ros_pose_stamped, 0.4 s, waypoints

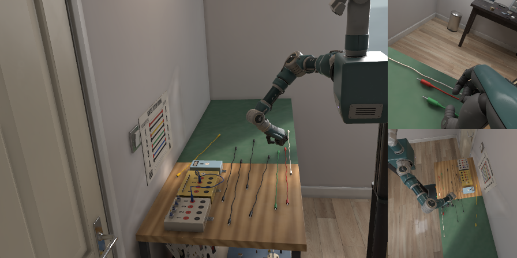R 323 -445 66, 1 -34 -94, -100 -5 0, 10, tips 18 29 107, 17 65 108, 7 43 74, -10 40 66, -22 39 59. Base. Camera 318 1413 851, 21 -91 -34, -98 -20 -8
pose: {position: {x: 0.3231, y: -0.4449, z: 0.0656}, orientation: {x: 0.714, y: -0.678, z: 0.125, w: 0.120}}
gripper: {position: 0.0101}
thumb: {thumb_x: 0.0178, thumb_y: 0.0290, thumb_z: 0.1065}
index: {index_x: 0.0175, index_y: 0.0648, index_z: 0.1079}
middle: {middle_x: 0.0066, middle_y: 0.0433, middle_z: 0.0738}
ring: {ring_x: -0.0097, ring_y: 0.0405, ring_z: 0.0657}
little: {little_x: -0.0217, little_y: 0.0394, little_z: 0.0593}
base: {forward: 0.0000, left: 0.0000, turn_left: 0.000}

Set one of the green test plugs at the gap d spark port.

pose: {position: {x: 0.3143, y: -0.4746, z: 0.0022}, orientation: {x: 0.686, y: -0.707, z: 0.121, w: 0.124}}
thumb: {thumb_x: 0.0174, thumb_y: 0.0283, thumb_z: 0.1066}
index: {index_x: 0.0179, index_y: 0.0649, index_z: 0.1075}
middle: {middle_x: 0.0066, middle_y: 0.0434, middle_z: 0.0740}
little: {little_x: -0.0216, little_y: 0.0394, little_z: 0.0594}
base: {forward: 0.0000, left: 0.0001, turn_left: 0.000}
